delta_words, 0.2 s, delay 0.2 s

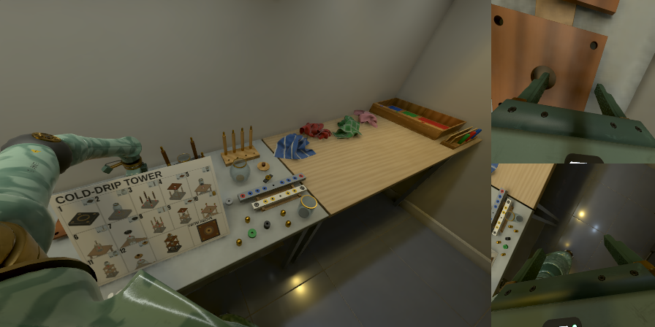R 475 197 10, 15 93 34, 91 0 -40, 110. L -479 580 478, -16 98 -7, -40 0 92, 86. Base. Head 24 43. Camera 608, 0 68 73, 100 0 0

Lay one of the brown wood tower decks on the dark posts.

R right 0 L left 1 down 1 away 1 close 30 B500500500 E501500
